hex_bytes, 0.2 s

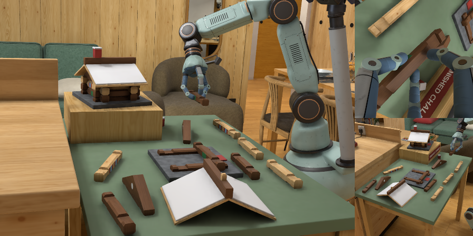R 92 311 1564, 15 80 -58, -77 -28 -58, 32, tips 0 -20 146, 28 16 147, -17 11 146. Base. Camera 426, 1 25 97, 100 -6 0

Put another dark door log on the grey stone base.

8028017FA8088047F5DFE800800800800800800800800800823878800
